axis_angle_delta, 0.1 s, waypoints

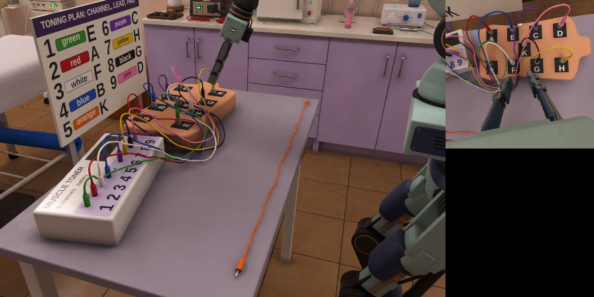R 640 -15 182, 37 12 -92, 30 -95 0, 40. Base. Camera 133 965 549, 38 -78 -49, -90 -44 -1

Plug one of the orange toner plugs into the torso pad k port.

position: -3.6 -5.2 1.4; rotation: -0.28 0.65 0.71 18.2
base: 0.0 0.0 0.0
